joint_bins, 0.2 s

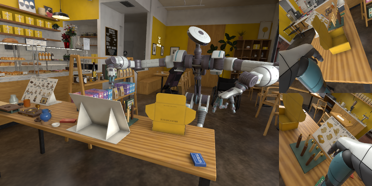R joints 76 75 -46 81 102 -66 -37, 715 -602 266, -1 2 -100, 81 58 0, 85, tips 21 -13 152, 21 129 153, 8 55 93. L joints 104 73 -90 107 101 -49 -27, 661 329 205, -1 0 -100, -58 82 0, 85, tips 21 14 152, 21 -129 153, 8 -54 93. Torso joints 473. Base. Camera 1881 375 530, -84 -49 -21, -51 86 4

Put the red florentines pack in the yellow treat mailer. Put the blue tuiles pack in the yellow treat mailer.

128 128 128 128 128 128 128 183 128 128 128 128 128 128 128 128 128 128 128 128 128 128 128 128 182 128 128 128 128 128 128 128 128 128 128 128 127 128
